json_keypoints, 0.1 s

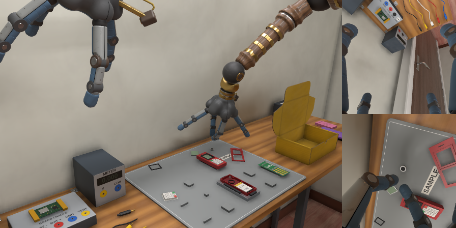R 724 -336 82, 25 -4 -97, -63 75 -20, 10, tips 0 -15 179, 146 0 157, 0 14 179, -146 0 157. L 705 410 503, 48 14 -87, -87 19 -45, 195, tips 0 110 179, 110 0 179, 0 -110 179, -110 0 179. Camera 229 787 606, 50 -80 -34, -85 -53 1
{"right": {"points": [693.3, -330.8, 197.9, 732.9, -346.7, 84.8, 714.4, -324.5, 79.0], "thumb": [0.0, -14.6, 178.8], "index": [146.2, 0.0, 157.3], "middle": [-0.2, 14.5, 178.6], "ring": [-146.1, 0.0, 157.4]}, "left": {"points": [648.0, 393.0, 606.9, 611.0, 429.7, 454.3, 799.3, 389.7, 551.0], "thumb": [0.0, 109.8, 178.8], "index": [109.7, 0.0, 178.8], "middle": [0.0, -109.7, 178.8], "ring": [-109.8, 0.0, 178.8]}}

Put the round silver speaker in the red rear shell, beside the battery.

{"right": {"points": [719.6, -340.3, 179.7, 739.2, -352.7, 61.1, 718.9, -331.4, 59.1], "thumb": [0.0, -15.2, 179.0], "index": [146.3, 0.0, 157.2], "middle": [-0.2, 14.4, 178.6]}, "left": {"points": [647.3, 391.5, 606.5, 610.2, 428.2, 454.0, 798.5, 388.1, 550.6]}}
